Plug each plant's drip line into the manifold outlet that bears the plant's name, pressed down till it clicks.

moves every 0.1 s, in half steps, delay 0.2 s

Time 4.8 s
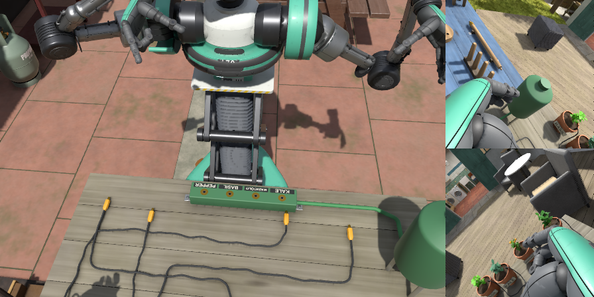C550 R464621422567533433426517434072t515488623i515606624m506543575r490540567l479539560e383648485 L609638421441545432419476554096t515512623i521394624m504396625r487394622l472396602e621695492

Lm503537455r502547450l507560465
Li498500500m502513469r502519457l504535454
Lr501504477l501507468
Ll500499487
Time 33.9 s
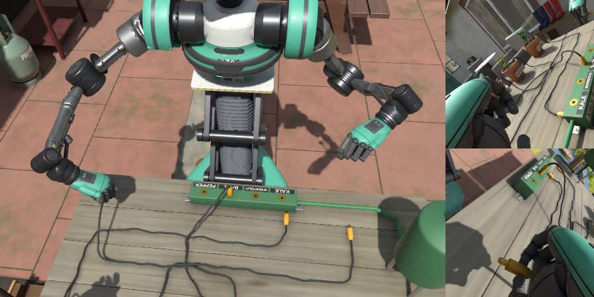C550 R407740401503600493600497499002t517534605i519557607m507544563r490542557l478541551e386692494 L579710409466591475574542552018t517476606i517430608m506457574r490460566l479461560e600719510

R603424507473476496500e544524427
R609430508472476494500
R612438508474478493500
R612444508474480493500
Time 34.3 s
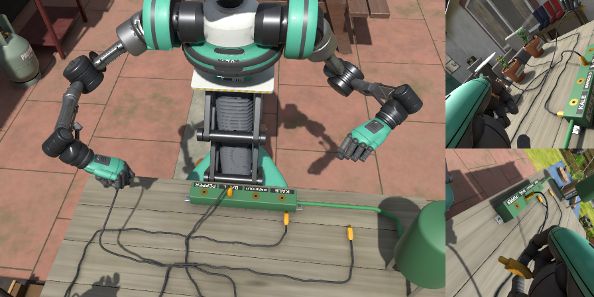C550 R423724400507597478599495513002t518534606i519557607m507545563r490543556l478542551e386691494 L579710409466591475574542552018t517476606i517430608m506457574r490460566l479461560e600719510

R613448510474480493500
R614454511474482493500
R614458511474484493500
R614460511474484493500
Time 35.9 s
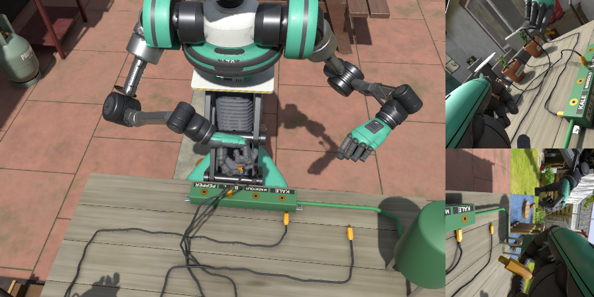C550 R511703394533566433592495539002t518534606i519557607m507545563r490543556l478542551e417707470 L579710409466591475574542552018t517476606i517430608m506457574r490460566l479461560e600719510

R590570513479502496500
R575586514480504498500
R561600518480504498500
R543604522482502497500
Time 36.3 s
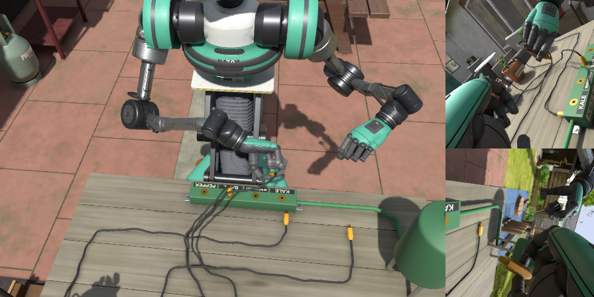C550 R532711394534554423592496538002t518534606i519557607m507545563r490543556l478542551e430714471 L579710409466591476574542552018t517476606i517430608m506457574r490460566l479461560e600719510

R525596521483502498500
R512576518487502500500
R507552518491500502500e504488476
R505532516e497480461
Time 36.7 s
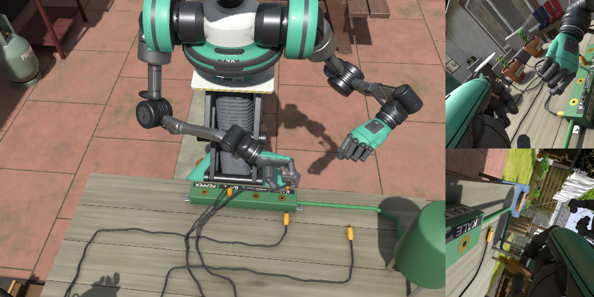C550 R542730395532542415594499535002t519534606i519557607m507545563r490543556l478542551e438724482 L579710409466591475574542552018t517476606i517430608m506457574r490460566l479461560e601719510

Re498476456
R504506512498498501500
hold
hold
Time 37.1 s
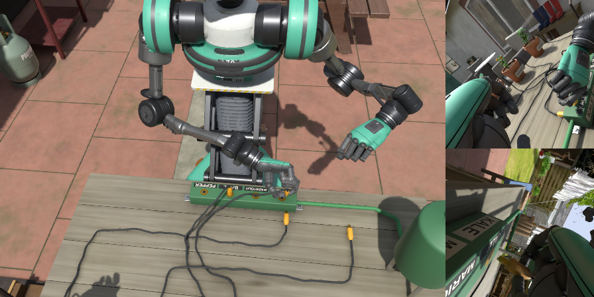C550 R542737396531539413594500534002t519534606i519557607m507545563r490543556l478542551e438726485 L579710409466591475574542552018t517476606i517430608m506457574r490460566l479461560e601719510

hold
hold
R506504513
hold
hold
Rt500514493i503484489
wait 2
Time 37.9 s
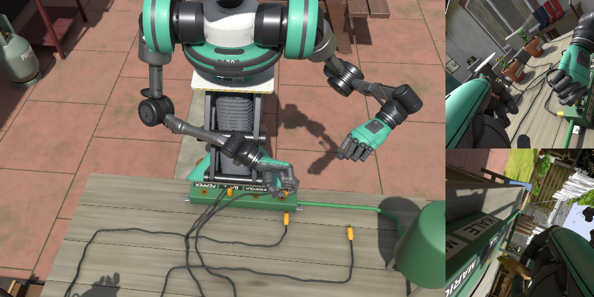C550 R542736396531539413594500534002t519534606i519557607m507545563r490543556l478542551e438726486 L579710409466591475574542552018t517476606i517430608m506457574r490460566l479461560e600719510

R504508512
R502514512
R502518512
R503516510
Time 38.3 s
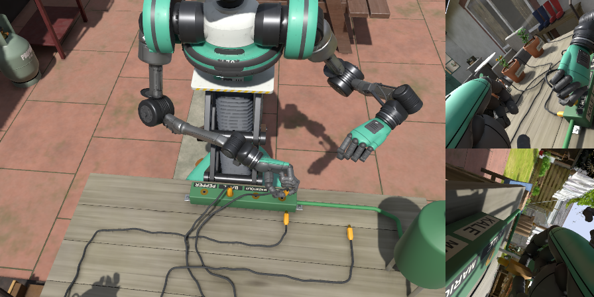C550 R542737396531539413594500534002t517534606i519557607m507545563r490543556l478542551e438726486 L579710409466591475574542552018t517476606i517430608m506457574r490460566l479461560e600719510

R506512511
R507510512497498502500
R505506516
R502504519
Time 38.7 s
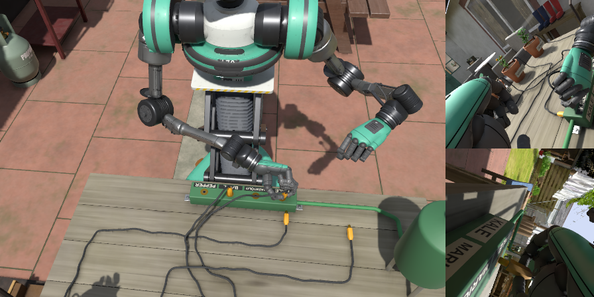C550 R541739395531539413594500534002t517534606i519557607m507545563r490543556l478542551e437726486 L579710409466591475574542552018t517476606i517430608m506457574r490460566l479461560e600719510

R503502520498498501500t502512494i502490496
R503504520
R503504520500498500500t502512494i502489495
Rt500501502i500499502m500499511r500497510l501497509
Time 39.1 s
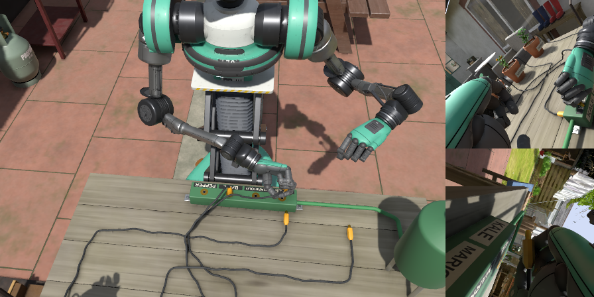C550 R540740396531538413594500534000t518540603i520550604m507545563r490543556l478542551e437726488 L579710409466591475574542552018t517476606i517430608m506457574r490460566l479461560e601719510

Rt500503502i500498501
Rr500498508 L499500506498500501500
Rt500505499
Rt500506499
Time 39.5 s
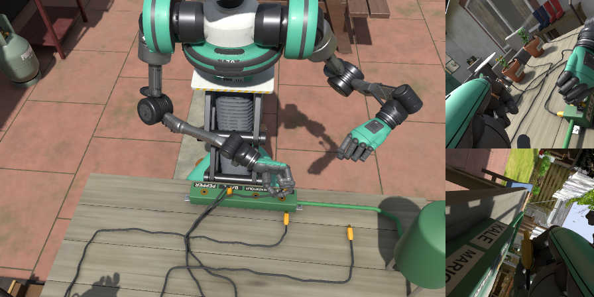C550 R540740397531538413594500534000t517539607i519550607m507543571r490540564l479539558e437727488 L579710409466591475574542552018t517476606i517430608m506457574r490460566l479461560e601719510

hold
Rt501507499
Rt501505497l500500499
Rt502511492i502490493m500500498r500500498l500500498
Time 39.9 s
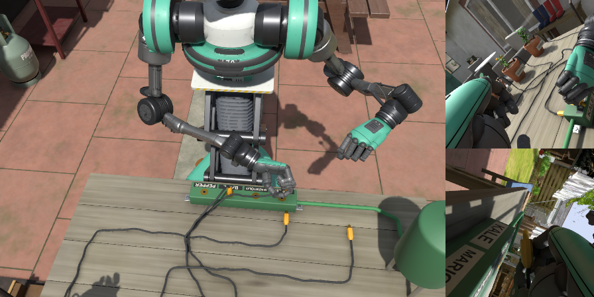C550 R540740397531538413594500534000t517541608i519551608m507544574r490540566l479539560e437727488 L580710409466591475574542552018t517476606i517430608m506457574r490460566l479461560e600719510

Rt503517487i503485488m500500497r500500497l501500497
Rt504518487i504483487m500500497r500500497
Rm500500497r500500497l501501497
Rm500500497r500500497
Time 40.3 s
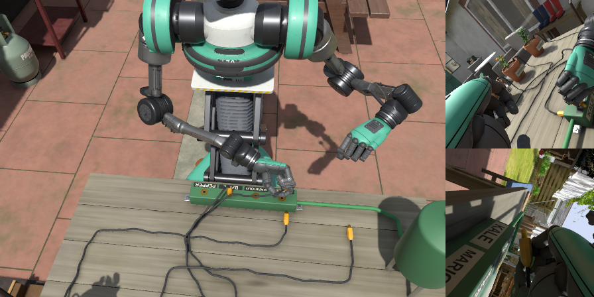C550 R540740397531538413594500534000t517542607i520551608m507544572r490540564l479539558e437727488 L580710409466591475574542552018t517476606i517430608m506457574r490460566l479461560e600719510

Rm500500497r500500497l500500498
Rm500500497r500500497l500500498
Rm500500497l500500498
Rm500500497r500501497l500501498
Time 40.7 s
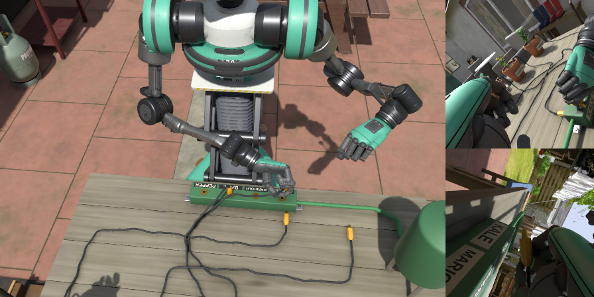C550 R540740397531538413594500534000t517543607i519551608m507544568r490540561l479540555e437727488 L580710409466591475574542552018t517476606i517430608m506457574r490460566l479461560e600719510

Rm500500497l500501498
Rm500501498
Rr500501499l500501499
Rm500501499l500501499
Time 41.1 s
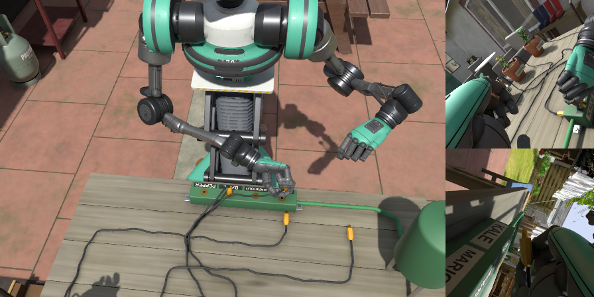C550 R540740397531538413594500534000t517543607i519551608m507544564r490541557l478541552e437727488 L580710409466591475574542552018t517476606i517430608m506457574r490460566l479461560e600719510

Rr499501499
Rr499501499
Rr500502499
hold
Rr500501500
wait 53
R502484509501498502500
R495462507504500502500
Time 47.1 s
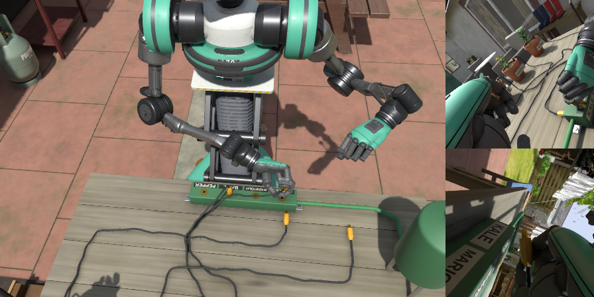C550 R540740397531538413594500534000t517543607i519551608m507545563r490543556l478542551e437727488 L580710409466591475574542552018t517476606i517430608m506457574r490460566l479461560e600719510

R482436499512504503500
R465420495521506504500
R448418496524506504500e481456425
R431428497524508504500e471454431
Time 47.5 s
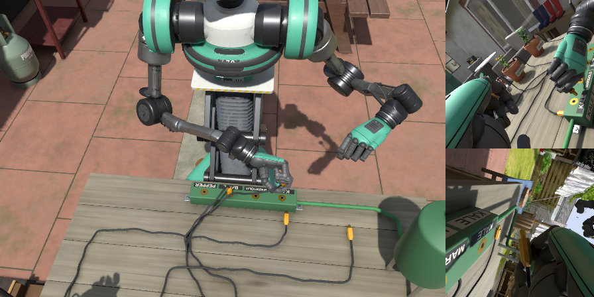C550 R536729396529544415595498531000t517543607i519551608m507545563r490543556l478542551e436726487 L580710409466591475574542552018t517476606i517430608m506457574r490460566l479461560e600719510

R420440500524508504500
R413450503524508504500
R407458505522508503500
R404462508522508503500
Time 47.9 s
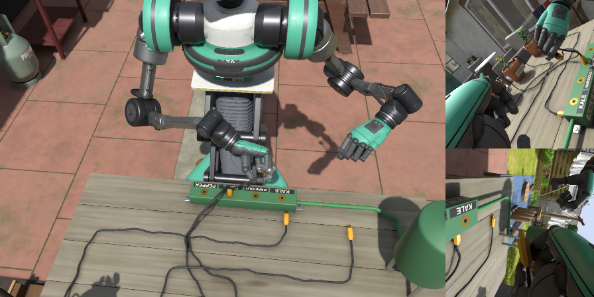C550 R520715395523559423597495525000t517543607i519551608m507545563r490543556l478542551e428720480 L579710409466591475574542552018t517476606i517430608m506457574r490460566l479461560e600719510

R403468511522508503500
R402472512522508503500
R400480513521506501500
R402484515521506501500
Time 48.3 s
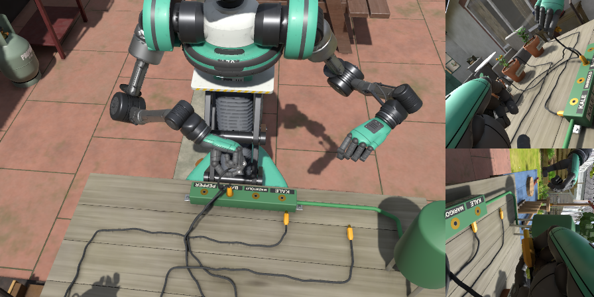C550 R498709396517573434598493518000t517543607i519551608m507545563r490543556l478542551e417715479 L580710409466591475574542552018t517476606i517430608m506457574r490460566l479461560e600719510

R402490515520506502500
R402494515520506502500
R403500513520506502500
R406506514520506502500
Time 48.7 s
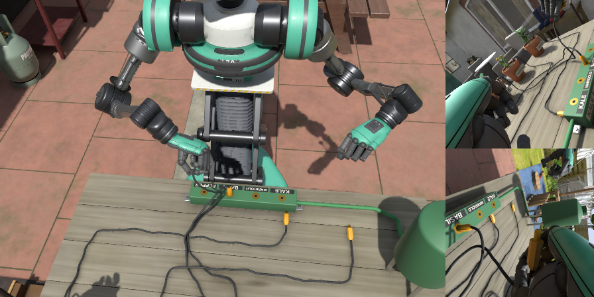C550 R476709397513584447599492511000t517543607i519551608m507545562r490543556l478542551e406710483 L579710409466591475574542552018t517476606i517430608m506457574r490460566l479461560e600719510

R408512512520506502500
R410518513520506502500
R415526509518506503500
R421534507517504505500
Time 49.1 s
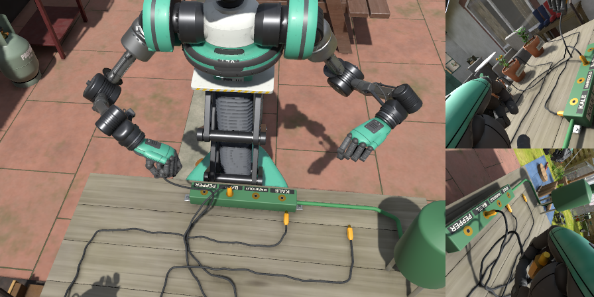C550 R454713398508592462600492503000t517543607i519551608m507545563r490543556l478542551e397705489 L579710409466591475574542552018t517476606i517430608m506457574r490460566l479461560e600719510

R430542502517502505500
R439550500518502503500
R453558496517502505500
R467560493514502504500
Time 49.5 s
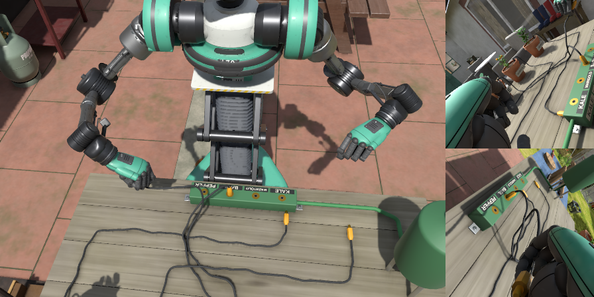C550 R435724397505598479600494496000t517543607i519551608m507545563r490543556l478542551e393701492 L579710409466591475574542552018t517476606i517430608m506457574r490460566l479461560e600719510

R485552491508498504500t503516489i503485489
R503538490504496505500t504518488i504483488
R515516493498494504500t503516489i503485489
R526496497494492502500t502512493i502488493r500500499
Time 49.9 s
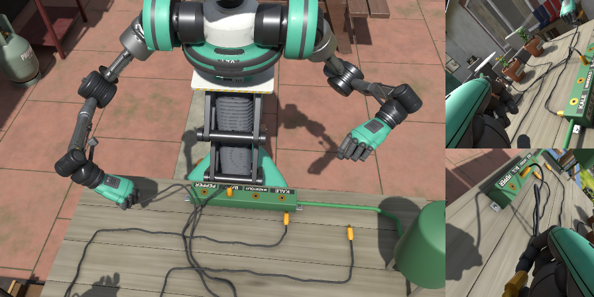C550 R424741394502600495600497491000t517543607i519551608m507545563r490543556l478542551e395701488 L579710409466591475574542552018t517476606i517430608m506457574r490460566l479461560e600719510

R530480499t502509495i502491495
R534472501
Ri502491494
Rt502511493i502490493r499500500
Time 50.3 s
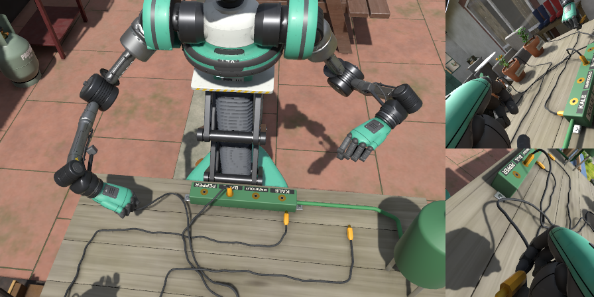C550 R422746393501600500599499488000t516542607i519551608m507545563r490543555l478542551e397701485 L579710409466591475574542552018t517476606i517430608m506457574r490460566l479461560e601719510

Rt503513492i503488492
Rt503514490i503487490
Rt503516489i503485489
R537466498t504517488i504484488
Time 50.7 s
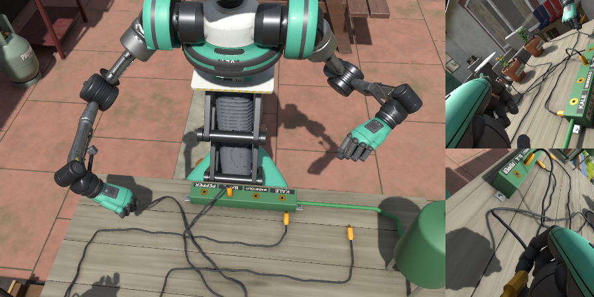C550 R422746393501600500599499488000t516542607i519551608m507545563r489543555l478542551e397701485 L579710409466591475574542552018t517476606i517430608m506457574r490460566l479461560e601719510

Rt504518487i504483487
hold
hold
hold
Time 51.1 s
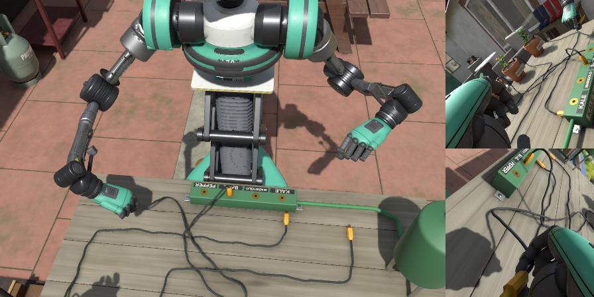C550 R422746393501600500599499488000t516542607i519551608m507545563r489543555l478542551e397701484 L579710409466591475574542552018t517476606i517430608m506457574r490460566l479461560e601719510

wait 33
R534466491479492499500
R530464476472498500500
R522462457466504502500
R515462445463512504500
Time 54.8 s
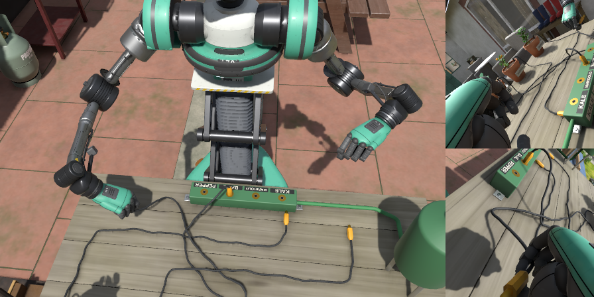C550 R421746392501600499599499487000t516542607i519551608m507545563r489543555l478542551e397701485 L579710409466591475574542552018t517476606i517430608m506457574r490460566l479461560e601719510

R510460438461516506500
R504458438462516507500
R498456437464518506500
R491454438465520507500
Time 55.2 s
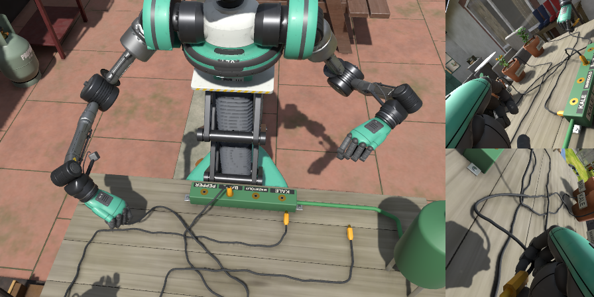C550 R417746381497598483596498472000t516542607i519551608m507545563r489543555l478542551e397702485 L579710409466591475574542552018t517476606i517430608m506457574r490460566l479461560e601719510

R479452445468520508500
R473452460472518507500
R488464504480508503500e531496455
R514478550488498502500e520510484
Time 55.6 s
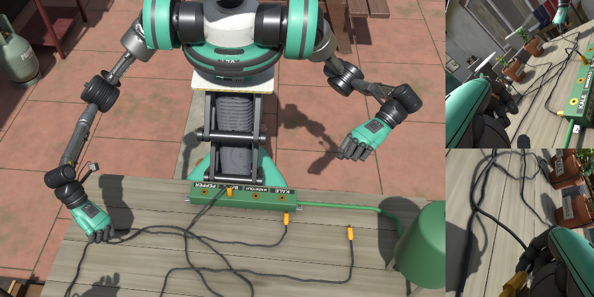C550 R405746368487595472587498452000t516542607i519551608m507545563r489543555l478542551e398701483 L580710409466591475574542552018t517476606i517430608m506457574r490460566l479461560e601719510

R550486572498494494500
R581486573504492489500
R597490571512492486500
R598492565518492483500
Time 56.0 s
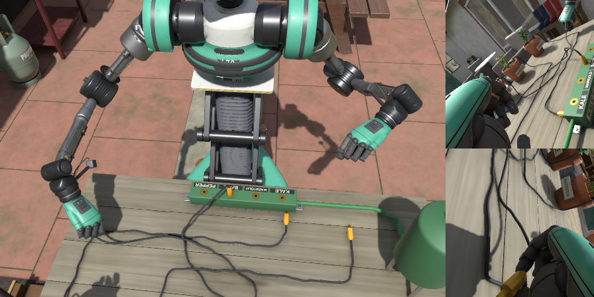C550 R399750377485596475582498443000t516542607i519551608m507545563r489543555l478542551e394703492 L579710409466591475574542552018t517476606i517430608m506457574r490460566l479461560e600719510

R586492554518494483500
R573490544513494484500
R558488531507492489500
R543486519502492493500
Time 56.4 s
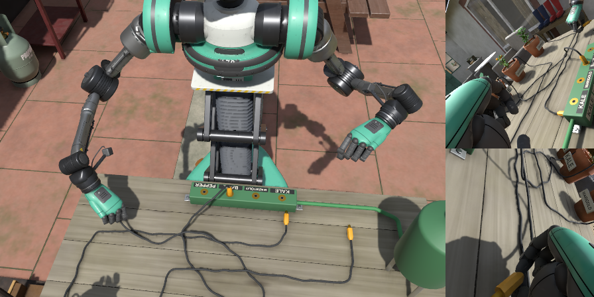C550 R414754391496600492582499443000t516542607i519551608m507545563r489543555l478542551e393705499 L580710409466591475574542552018t517476606i517430608m506457574r490460566l479461560e600719510

R530480509t503514491i503487491
Rt502509494i502491494m500500499
hold
hold
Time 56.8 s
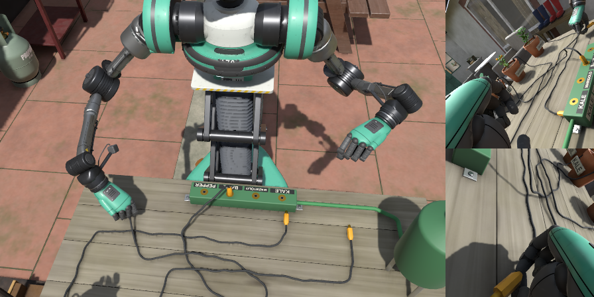C550 R420755396501600499583499444000t516542607i519551608m507545563r489543555l478542551e394706499 L579710409466591475574542552018t517476606i517430608m506457574r490460566l479461560e600719510

Rm500500501
hold
hold
R521482504492490499500
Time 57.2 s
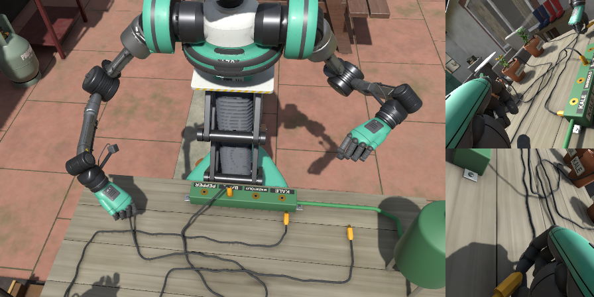C550 R420755396501600499583499444000t516542607i519551608m507545562r489543555l478542551e394706499 L579710409466591475574542552018t517476606i517430608m506457574r490460566l479461560e600719510

R522482503492482499500
R524484504492472499500
R525484503490464500500
R528482500490460500500
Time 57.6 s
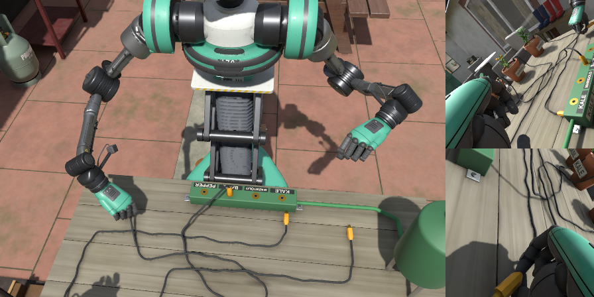C550 R420755396501600499585498447000t516542607i519551608m507545563r489543555l478542551e394706498 L579710409466591475574542552018t517476606i517430608m506457574r490460566l479461560e600719510

R530478499490460500500
R533476499488458502500
R537474498486458501500
R537472496486462501500
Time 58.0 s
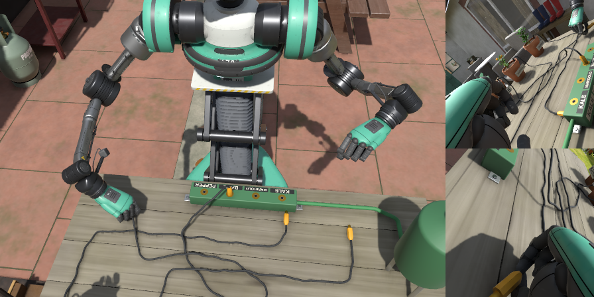C550 R420757396502600500595498468000t516542607i519551608m507545563r489543555l478542551e396705493 L579710409466591475574542552018t517476606i517430608m506457574r490460566l479461560e600719510

R537470496486466498500t502509495
R540466496486472498500t502505496i501495496m499499503r500499502l500499501
R543464496484478500500t501502498i500499498m499498507r501498506l501498505
R542464495484482500500t501493500i499508500m500499507r501497507l501499505
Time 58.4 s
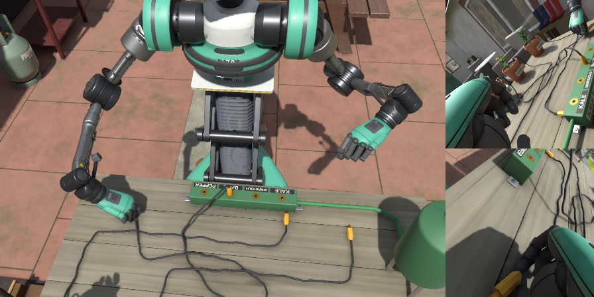C550 R420759396501600500599499487000t516542607i519551608m507545563r489543555l478542551e398704487 L579710409466591475574542552018t517476606i517430608m506457574r490460566l479461560e600719510

Rt501488500i498514500m500500507r500499507l501499507
Rt500483500i498520499m500501508
Rt500485501i498521498m499501507r500500502
Rt499491501i498516498r500500502
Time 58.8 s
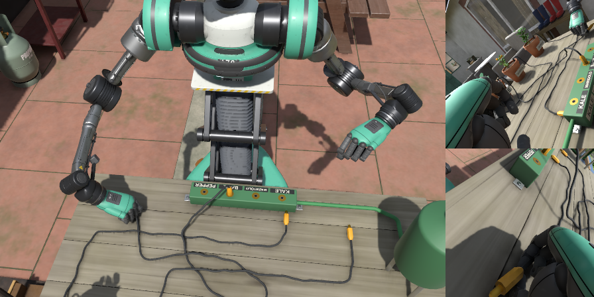C550 R420759396501600500600499492000t517536607i518559608m507543570r490540563l479540557e398704486 L579710409466591475574542552018t517476606i517430608m506457574r490460566l479461560e600719510

Rt500496500i499510499m500500502r500500501
Ri499504499m500499500
Rt500500499i500501500m500499499
Ri500498500m500499498
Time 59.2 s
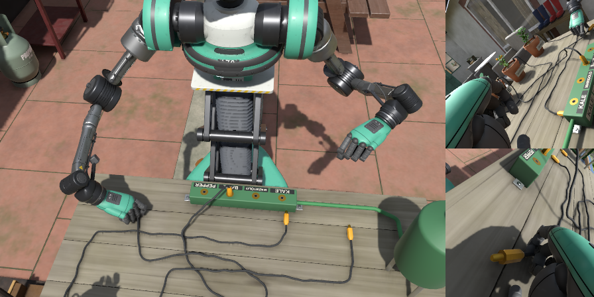C550 R420759396501600500600499492026t517522607i516579606m506545578r490540566l479539560e398704486 L579710409466591475574542552018t517476606i517430608m506457574r490460566l479461560e600719510

Ri500496501m500499497
Ri500495501
Ri500495500m500500498
Ri500496500
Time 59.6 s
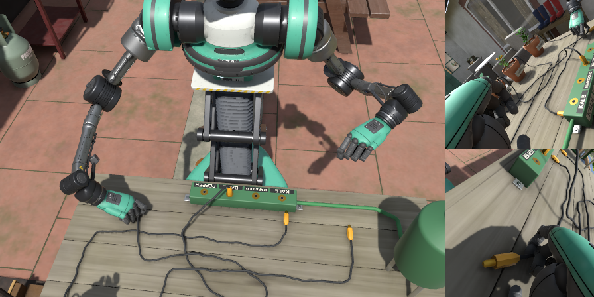C550 R420759396501600500600499492025t517521606i516579607m506544576r490540566l479539560e398704486 L579710409466591475574542552018t517476606i517430608m506457574r490460566l479461560e600719510

Ri500496500
hold
Ri500497500
Rm501500500
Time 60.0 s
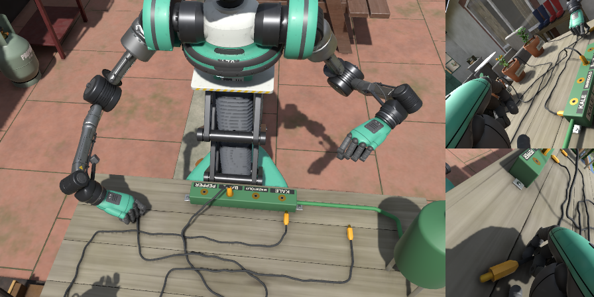C550 R420759396501600500600499492022t517522606i516574608m506543574r490540566l479539560e398704486 L579710409466591475574542552018t517476606i517430608m506457574r490460566l479461560e600719510

hold
hold
Ri500499499
Rt500497500i500502499
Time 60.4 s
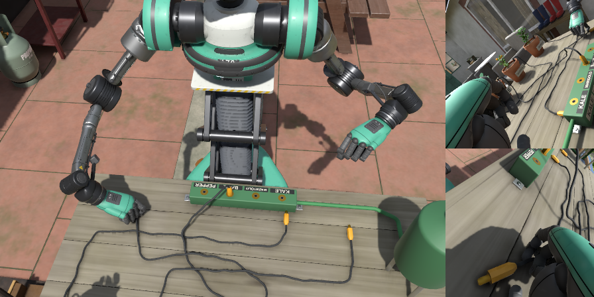C550 R420759396501600500600499492021t517522606i517572608m507543574r490540566l479539560e398704486 L579710409466591475574542552018t517476606i517430608m506457574r490460566l479461560e600719510

Rt498491504i498509503m499500500
Rt498488510i498516511
hold
Rt498496505i499509507
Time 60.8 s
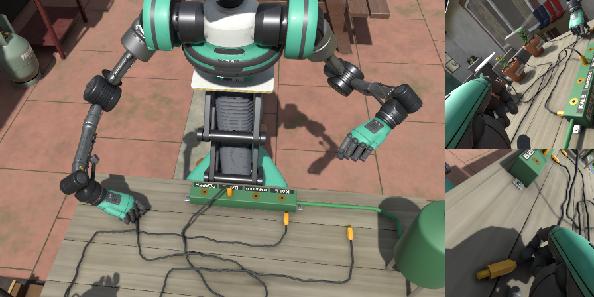C550 R420759396501600500600499492026t516518607i516575608m507543574r490540566l479539560e398704486 L579710409466591475574542552018t517476606i517430608m506457574r490460566l479461560e600719510

Rt498496503i500509504
Rt498496502i500509503
Rt499495502i500510502
Ri499511502
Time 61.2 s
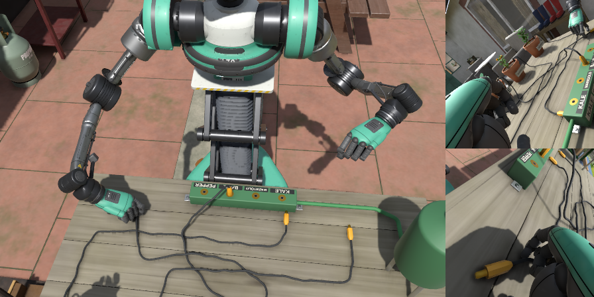C550 R420757396502600500600498492036t514511616i515581617m506543574r490540566l479539560e398703486 L580710410466591475574542552018t517476606i517430608m506457574r490460566l479461560e600719510

Rt500495501
Rt501495500i499510501
R545476495
R544466498486484501500t501495500i499510500
R543454499486478501500t501497500
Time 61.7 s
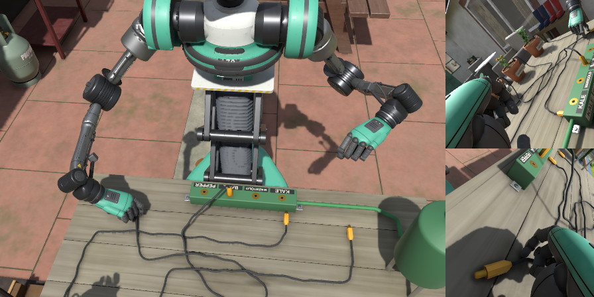C550 R419757396502600500600498491040t514509617i515584619m506543574r490540566l479539560e398703486 L580710410466591475574542552018t517476606i517430608m506457574r490460566l479461560e600719510

R543448499484466502500t501500500
R546446499483456501500t500505496i500493497
R547448501483450501500t501512489i502485489
R548450503483448501500t501514490i502483489
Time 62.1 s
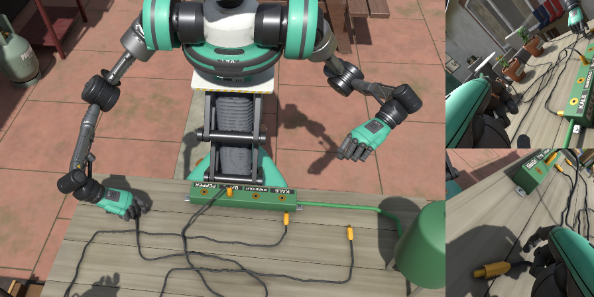C550 R420755397501600500600499502047t515506617i514593619m506543574r490540566l479539560e398703485 L579710409466591475574542552018t517476606i517430608m506457574r490460566l479461560e601719510

R549452504483446501500t502511494i502487493
R551454503483446501500t500501500i500497498
R552458504482444499500t500506498i501493498m500500498r500500498l500500498 L499502506
R555460505482444499500t500502499i500497500m500500501r500500501l500499500
